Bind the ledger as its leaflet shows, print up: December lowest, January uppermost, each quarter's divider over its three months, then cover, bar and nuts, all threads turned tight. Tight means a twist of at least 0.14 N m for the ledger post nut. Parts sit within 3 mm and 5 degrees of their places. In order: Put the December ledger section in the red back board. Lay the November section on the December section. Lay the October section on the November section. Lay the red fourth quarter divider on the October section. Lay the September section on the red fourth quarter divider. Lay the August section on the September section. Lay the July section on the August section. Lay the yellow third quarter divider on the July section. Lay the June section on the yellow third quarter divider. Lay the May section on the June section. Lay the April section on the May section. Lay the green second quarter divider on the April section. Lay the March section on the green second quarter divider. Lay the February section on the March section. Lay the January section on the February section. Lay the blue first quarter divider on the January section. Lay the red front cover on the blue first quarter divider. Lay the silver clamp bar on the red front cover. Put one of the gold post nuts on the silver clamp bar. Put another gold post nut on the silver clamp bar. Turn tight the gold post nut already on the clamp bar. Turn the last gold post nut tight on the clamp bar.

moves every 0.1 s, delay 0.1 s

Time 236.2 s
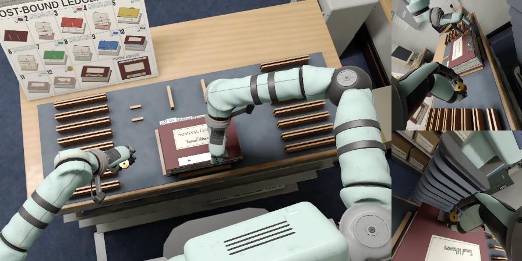C571 R520755323501600500473500404017t513523604i521553605m506553605e586681338 L457749313500600500426500433017t513477604i520448605m505447605e399711238

R502499499500553501500
R501499500501551500500t502515495e520471496
R501498499501541501500
R501498498500529501500e485460499
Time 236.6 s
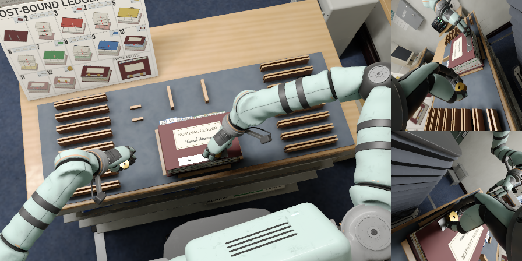C571 R520756323501600500413501452017t513524604i521553605m505553605e599673336 L458749313500600500426500433017t514477604i520448605m505447605e400711238

R499499495499523501500
R499498495499522501500e414430486
R502497499500518500500e431455482
R502498502502509499500t502517495i499497499
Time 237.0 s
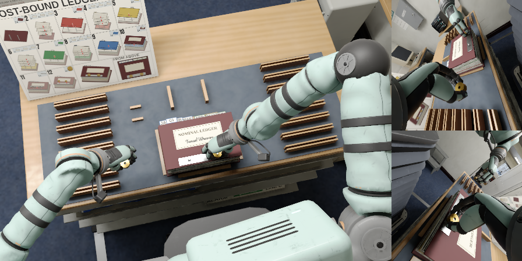C571 R520755323499600498401499486016t514523604i520551604m505552605e578648333 L458749314500600500426500433017t514477604i520448605m505447605e400711238

R502498501502502499500t500511497i499498499m500494497
Rt499513497m500494497
Rt499514496i499496499m500492497
Rt499507498i499497499m500495498
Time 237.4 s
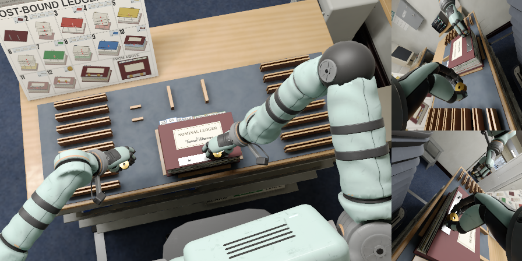C571 R520755323500600500400500492017t515524604i520553605m505553605e570644330 L458749313500600500426500433017t514477604i520448605m505447605e400711238

Rt500499500i500499500m500499500e504502501
Rt500498500i500500499m499500500
Rt500498500i500501500m500501500
Rt499498500i500502500m500502500
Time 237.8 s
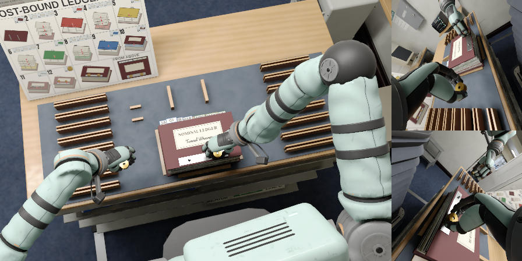C571 R520755323500600500400500492020t515521604i520553605m505554605e570644330 L457749313500600500426500433017t514477604i520448605m505447605e400711238

Rt499498500i500502500m500503500
Rt499496500i500506500m500506500
R501499498t499497500
Rt499499500
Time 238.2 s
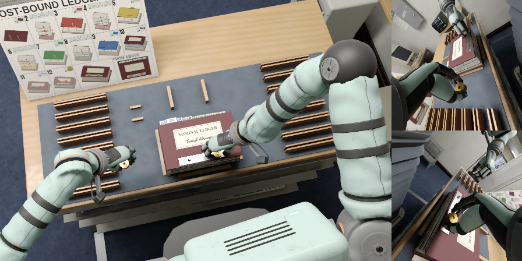C571 R520755323500600500400500491027t514518604i520558605m505558605e570644330 L457749313500600500426500433017t514477604i520448605m505447605e400711238

Rt499500500
Rt499500500m500501500
R501497499e508502502
R501497498499495500500i500501501
R500499495499485501500
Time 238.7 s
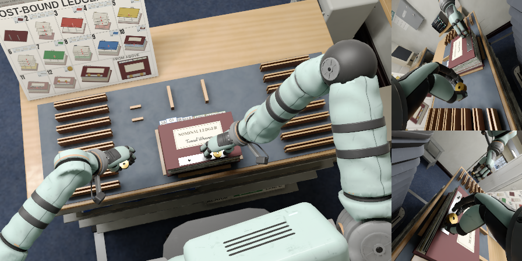C571 R520755323500600500400500491031t513517604i520560605m505561605e571644330 L457749313500600500426500433017t514477604i520448605m505447605e400711238

R500499498500480501500e577561516
R504499504501479500500
R506498505501478500500
R502499500500468500500
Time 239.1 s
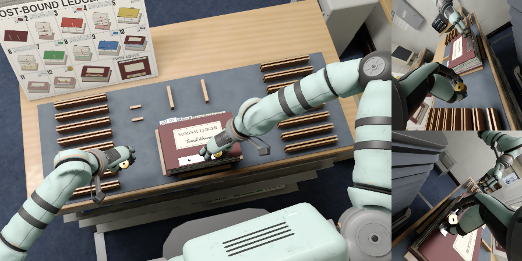C571 R520755323500600500406500465032t513517604i520561606m505561605e598665336 L457749313500600500426500433017t514477604i520448605m505447605e400711238

R499499498500454500500e491534503
R499499498500447500500
R499498498500446500500
R500499498500446500500e454506505
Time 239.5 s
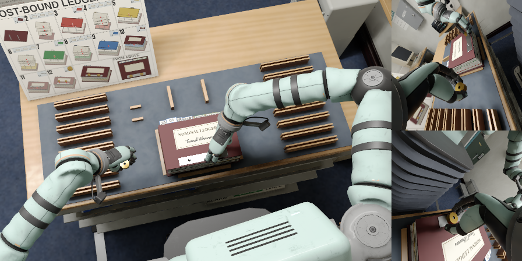C571 R521755323500600500446500416032t513517604i520561606m505561605e596680337 L458749313500600500426500433017t514477604i520448605m505447605e400711238

R501499499500446499500
R501499499501446499500
R501499499501446499500
R501499499502446499500e459494495
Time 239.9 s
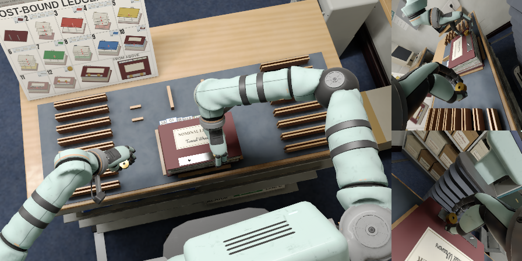C571 R520755323499600499526499404031t513517604i520561606m505561605e578683337 L457749313500600500426500433017t514477604i520448605m505447605e400711238

R501499499502446499500
R501499499502446499500
R501499499502446500500e478495495
R502498500502446500500
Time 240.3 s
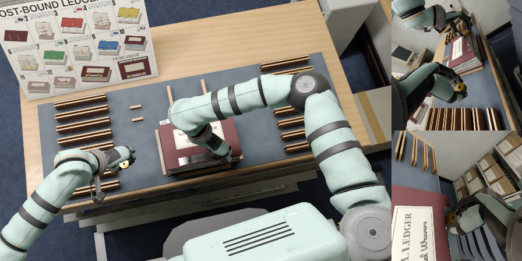C571 R520755323500600498589500454031t513517604i520561606m505561605e564681335 L457749313500600500426500433017t514477604i520448605m505447605e400711238

R502498499502446499500 Lt500489497i499506498m500504499
R502499499502446500500
R502499499501446500500
R501499499501446500500
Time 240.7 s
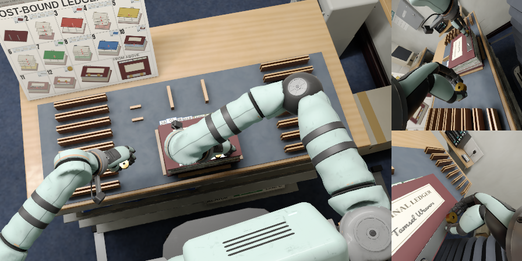C571 R520755323500600499593500536031t513517604i520561606m505561605e561682334 L457749313500600500426500433017t513477604i520448605m505446605e400711238

R501499499501448500500e530530502
R502499500501464500500
R502499499501486501500
hold
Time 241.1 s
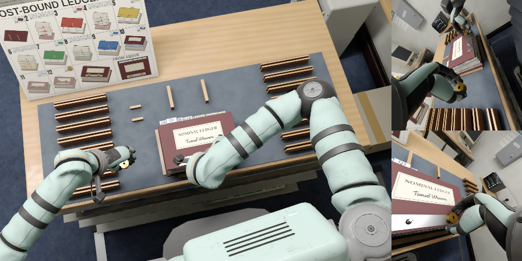C571 R520755323500600500546500589031t513517604i520561606m505561605e572692335 L457749313500600500426500433017t512477604i520448605m505446605e400711238

R500499499500500500500
hold
Rt500501500i500497500m500498500
R502500499t500505500i500493500m500495500
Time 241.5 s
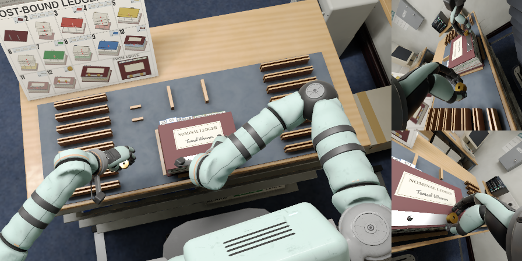C571 R520755323500600500543500590031t513517604i520561606m505561605e573693335 L457749313500600500426500433017t512477604i520448605m505446605e400711238

R502501499i500493500m500495500
Rt500505500i500493500m500495500 Lt502489497m500505498
Rt500504500i499498499m500495500
R501499499t500504500m500494500
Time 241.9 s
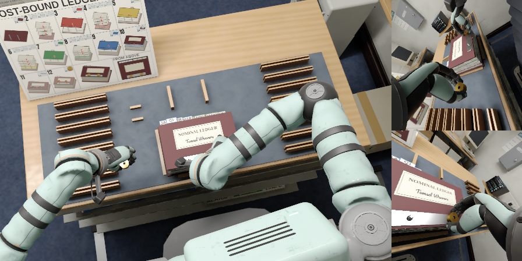C571 R520755323500600500544500590021t513522604i521555606m505556606e573693335 L457749313500600500426500433017t512477604i520448605m505446605e400711238

Rt500503499i499494499m500498499
Rt500508498i499491499m500496498
Rt501512497i499490498m500494497
Rt501513496i499490497m500493497
R501499499500501500500t501515495i498489496
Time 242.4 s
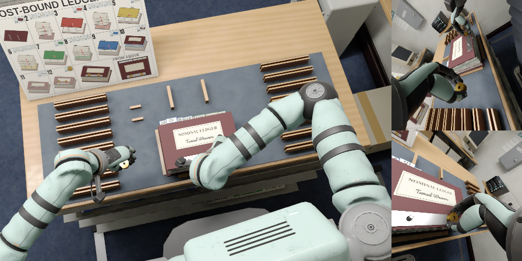C571 R520755323500600500544500590018t513523604i520554606m505554605e573693335 L457749313500600500426500433017t513477604i520448605m506446605e400711238

R501499499500516500500
R501499498500538500500t501511497i498491497m499495498
R500499498500551500500t502510497i499492498m499496498
R500498499500554500500t502512497m500495498
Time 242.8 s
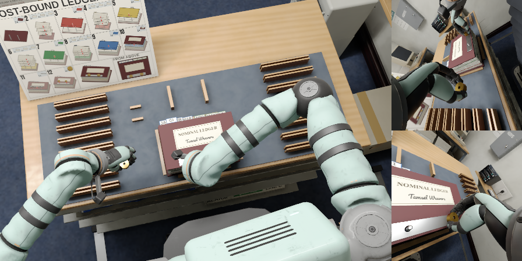C571 R521755323500600500567500574017t512524604i520553606m505553605e566687335 L457749313500600500426500433017t513477604i520448605m506446605e400711238

R501498499500554500500t503513496i498490497m500494498e489488498
R502499499500554500500t503514496i498489496m500493497 Lt503489497i498506498
R501499499500554501500
R501498499500553501500i498490497
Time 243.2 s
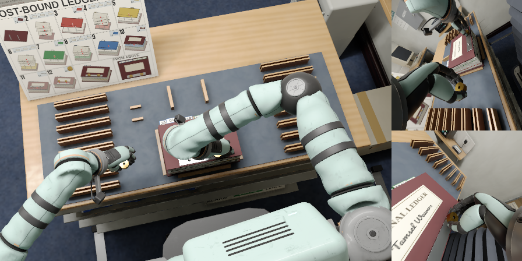C571 R520755323501600501600499499017t512524604i521553606m505553605e560680334 L457749313500600500426500433017t513477604i520448605m506446605e400711238

R501498499499553501500
R501499499499553501500
R501498499500553500500t503514496m500495498 Lt500490497m500505498
R501498499500553500500t503512497i497491497m500496499
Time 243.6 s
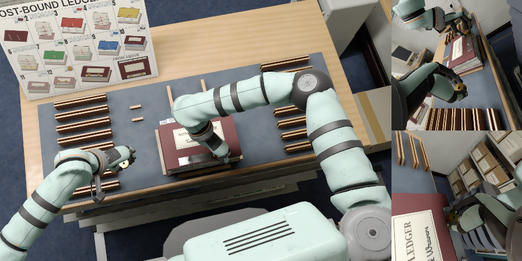C571 R520755323500600500566500425017t512524604i521553606m505553605e567680336 L457749313500600500426500433017t515476604i519448605m506446605e400711238

R501499499500553501500t503510497i498492497m500497499e541502503
R502499499500553501500t502512497i498491497
R502498499500553501500t502514496m500496498e543497499
R502498499500553501500t502516495i498490497m500495498
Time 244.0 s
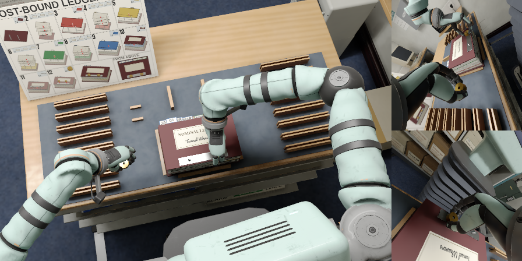C571 R520755323501600500489500401017t513523604i521553606m505553605e584681338 L457749313500600500426500433017t515477604i519448605m506447605e400711238

R501499499500553501500t503516495e536486495 Lt499490497i500505498
R502499499500553501500
R501498499500545501500
R500499498500533501500e484457499
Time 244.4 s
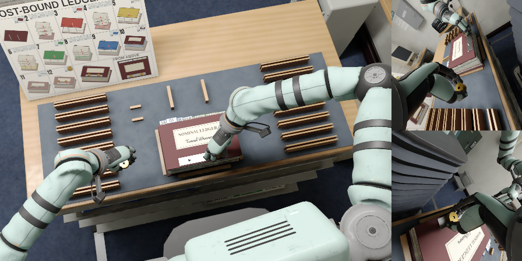C571 R520756323501600500419500441017t513524604i521553606m506553605e599674336 L458749313500600500426500433017t514477604i520448605m506447605e399711238

R499499495500526500500
R499498495499524500500e415429486
R502498499501519500500e433455483
Rt506517495i498492497
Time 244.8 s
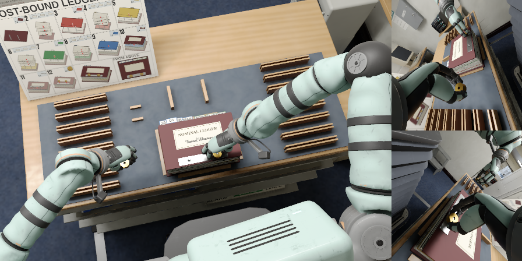C571 R520756323499600498401498483017t511523604i521551605m506552605e579649333 L458749314500600500426500433017t513477604i520449605m506446605e400711238

hold
R503498500t504515496m499497499
Rt505517495
R501498499500500499500t503510498i498492498m500498499
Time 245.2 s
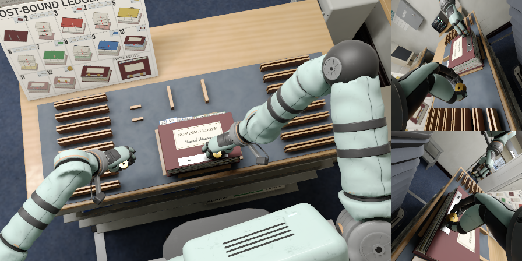C571 R520755323499600500400499491017t513524604i521553606m505553605e572645331 L457749313500600500426500433017t513477604i520449605m506446605e400711238

Rt501504499i499496499m500499499
Rt499500500i500499500m501500500
Rt499499500i500501500m500501500
Rt499499500i500501500m500502500
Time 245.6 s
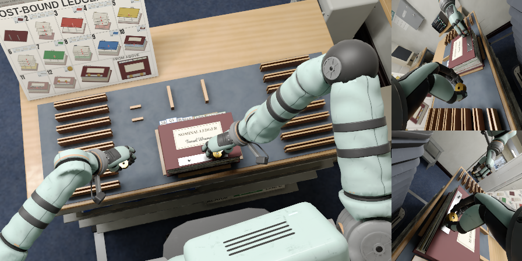C571 R520755323500600500400500491019t513522605i521554606m505553605e572645331 L457749313500600500426500433017t513477604i520449605m506446605e400711238

Rt500498500i500502500m500503500
Rt500497499i500503499m500503500
Rt500495500i500507499m500505500
Rt500497500i499505499m500505500
hold
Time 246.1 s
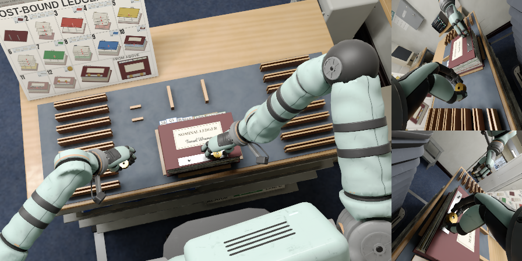C571 R520755323500600500400500491026t513519604i521558605m505558605e572644331 L457749313500600500426500433017t513477604i520449605m506446605e400711238

hold
hold
R501498499
R501497498500495500500
R500498496499486501500
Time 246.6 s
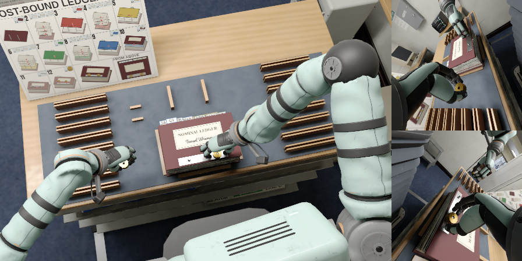C571 R520755323500600500400500491031t513517604i520561605m505561605e572644331 L457749313500600500426500433017t513477604i520449605m506446605e400711238

R499500496499482501500
R503499503502483500500
R506498506502483500500t500502500
R503499500500480500500
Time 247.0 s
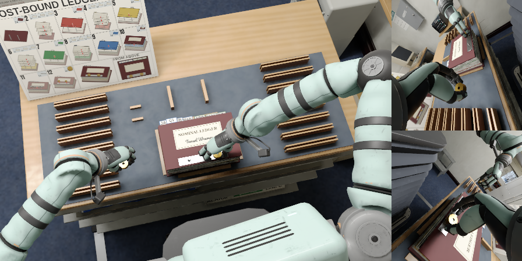C571 R520755323500600500405500468032t513517604i520561605m505561605e596663336 L457749313500600500426500433017t513477604i520449605m506446605e400711238

R500499498500469500500
R498499498500455500500
R499499498499448500500e473523505 Li499504499m499506497
R500499499499446500500
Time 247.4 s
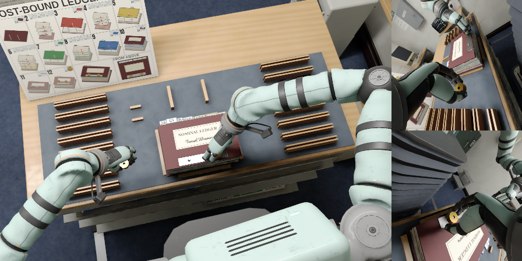C571 R520755323500600501431500427031t513518604i520561605m505561605e599679336 L458749313500600500426500433017t513477604i520449605m506446605e400711238

R501499499500446500500e454505505
R501499498501446499500
R501499498501446499500
R501499499501446499500
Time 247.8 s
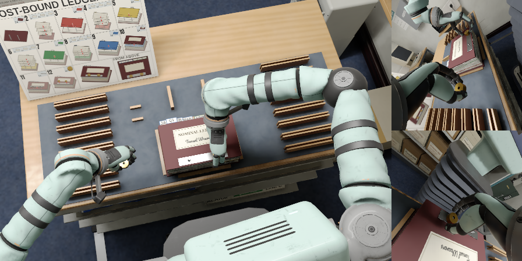C571 R520755323499600499507499400031t513518604i520561605m505561605e582683338 L457749313500600500426500433017t513477604i520448605m505447605e399711238

R501499499502446499500e459494495
R501499499502446499500
R502499500502445499500
R502499500502445500500e478494495
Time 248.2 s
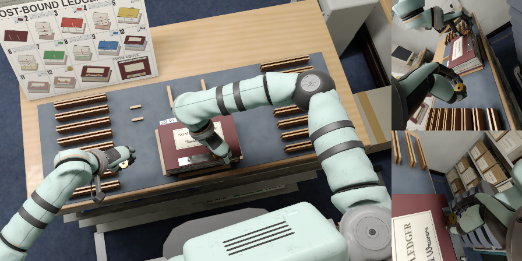C571 R520755323499600498579499438031t513518604i520561605m505561605e566682336 L457749313500600500426500433017t513477604i520448605m505447605e400711238

R502499499502446500500
R502499499502446499500
R501499499502447500500
R501499499501447500500
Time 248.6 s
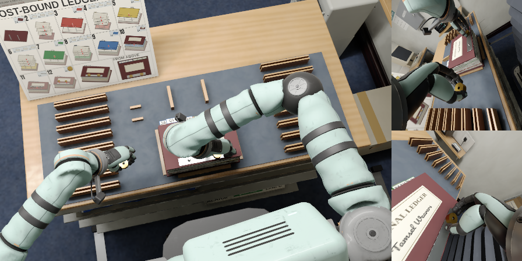C571 R520755323500600499598500518031t513518604i520561605m505561605e560681334 L457749313500600500426500433017t513477604i520448605m505447605e400711238

R501499500501447500500
R501499499500448500500e533532502
R502499499501465500500 Lt499490497m500506498
R503499499501488501500
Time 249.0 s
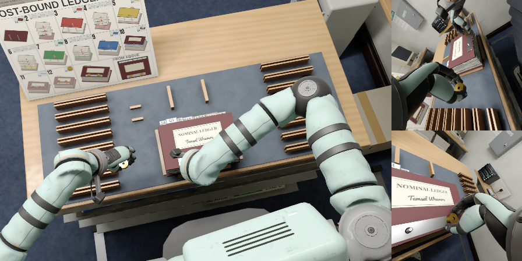C571 R520755323501600499553500585031t513518604i520561605m505561605e570690335 L457749313500600500426500433017t513477604i520448605m505447605e400711238

hold
R500499499500500500500
hold
Rt500501500m500499500
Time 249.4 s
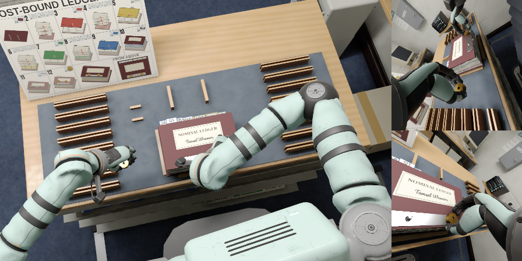C571 R520755323500600500543500590031t513518604i520561605m505561605e573693335 L457749313500600500426500433017t512477604i520448605m505446605e400711238

R502500499t500505500i500496500m500496500
R502501499
Rt500504500i500496500m500496500
Rt500504500i500496500m500496500
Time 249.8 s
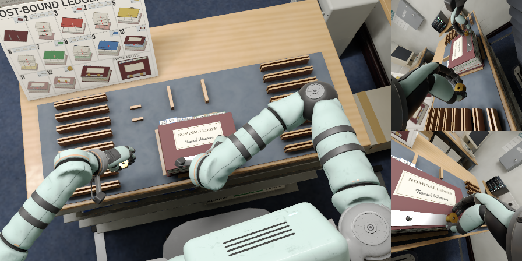C571 R520755323500600500544500590025t513521604i520559605m505558605e573693335 L457749313500600500426500433017t512477604i520448605m505446605e400711238

Rt499499500m500496500
Ri500496500m500496500
Rt500501500i500501500m500499500
Rt501509498i500498499m500497498
R501499499t501515496i499495498m500495497
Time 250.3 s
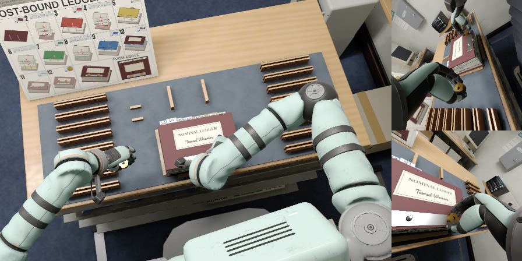C571 R520755323500600500544500590021t513522605i520555605m505555605e573693335 L457749313500600500426500433017t512477604i520448605m505446605e400711238

R501499499500502500500t501517495i499493498m500493497
R501499500500519500500
R501499500500540500500
R501498500500551500500
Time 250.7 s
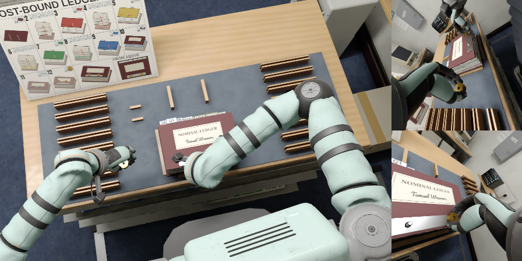C571 R520756323500600500561500579017t512524604i520554604m505554604e570691335 L457749313500600500426500433017t512477604i520448605m505446605e400711238

R501498500500554500500e480482497
R501498500500555500500t503515496
R502498499500555500500
R502498499500554500500
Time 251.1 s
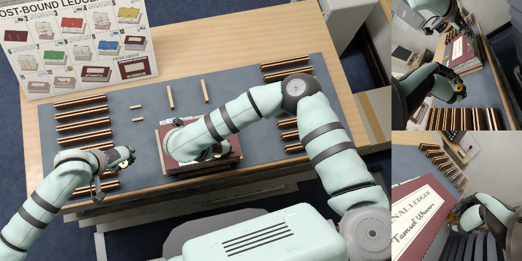C571 R520756323500600500600500508017t511524604i520554605m506554605e560682334 L457749313500600500426500433017t512477604i520448605m505446605e400711238

R501499500500554500500 Lt501490498i500503499
R501498500500554500500
R502498499500554501500
R502499499500554501500
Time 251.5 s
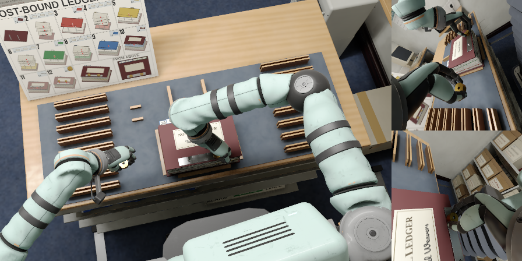C571 R520756323501600500573500432017t512525604i520554605m506554605e564680335 L457749313500600500426500433017t513477604i520448605m505446605e400711238

R502499500500555500500
R501498500500555500500
R501498499500555501500t504514495e544499501
R502499499500554501500
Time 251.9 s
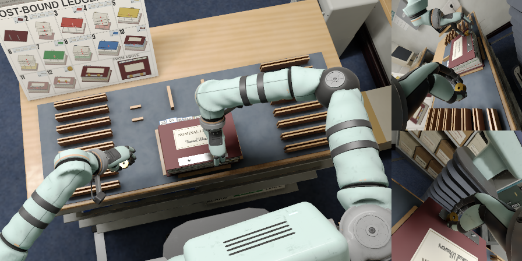C571 R520756323501600500498500400017t512525604i520555605m506554605e580682338 L457749313500600500426500433017t513477604i520448605m505446605e400711238

R502499500500554501500e542493496
R502498500500554501500
R502498499500554501500e524475495
R501498499500544501500
